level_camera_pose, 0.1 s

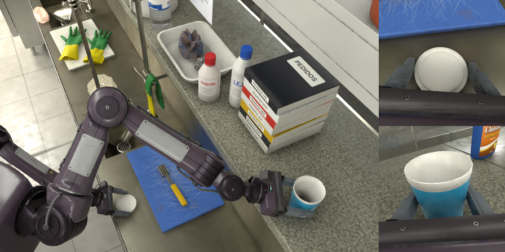R 295 871 454, 97 23 -7, -7 1 -100, 71. L -275 1363 695, 77 62 15, 19 0 -98, 85. Camera 1385, -1 78 63, 100 1 0
R574718363597523493493501400071 L431841424577562515519500402085

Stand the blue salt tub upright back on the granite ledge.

R574718363597523493493501400093 L431841424577562515519500402077
